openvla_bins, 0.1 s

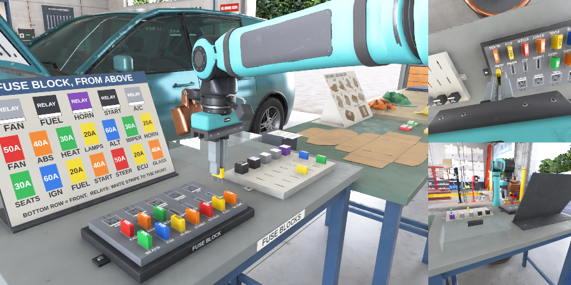R 8 53 709, 0 96 29, -68 21 -70, 8. Camera 354, 1 -96 -28

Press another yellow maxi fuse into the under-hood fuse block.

116 132 119 128 128 128 0
